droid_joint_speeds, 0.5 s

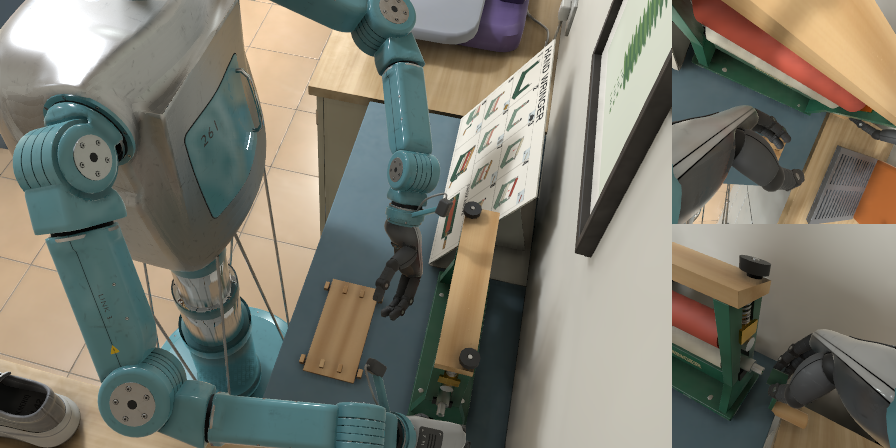R joints 30 38 -28 75 61 -49 12, 547 -283 114, -1 41 -91, 100 2 0, 17, tips 15 31 124, 24 63 126, 6 62 125. L joints 67 17 -100 80 95 -31 118, 420 -109 153, -23 -95 -20, -35 -11 93, 44, tips 15 -17 124, 23 -76 125, 6 -77 125. Torso joints 503. Base. Camera 506 -688 1145, -17 57 -80, 96 29 0

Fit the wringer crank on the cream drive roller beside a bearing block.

[-0.06, -0.01, 0.02, 0.08, -0.09, 0.08, 0.11, 0.98, 0.000, 0.000, 0.000, 0.000, 0.000, 0.000, 0.000, 0.000, 0.000, 0.00, 0.00, 0.00, 0.00, 0.00, 0.00, 0.00, 0.54, 0.000, 0.000, 0.000, 0.000, 0.000, 0.000, 0.000, 0.000, 0.000, 0.000, 0.000, 0.000, 0.000]
